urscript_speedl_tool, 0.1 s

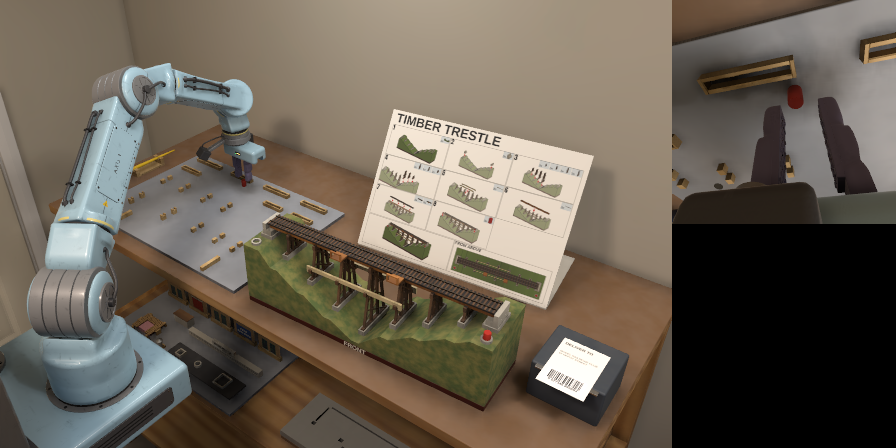R -252 806 1454, 1 100 1, 78 0 -63, 24. Base. Camera 851, -1 55 83, 100 2 0

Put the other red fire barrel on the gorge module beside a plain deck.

speedl(in_tool([0.003, 0.003, 0.046, 0.00, 0.00, 0.00]), a=5)
rq_move(171)
set_base([0.000, 0.000, 0.00])
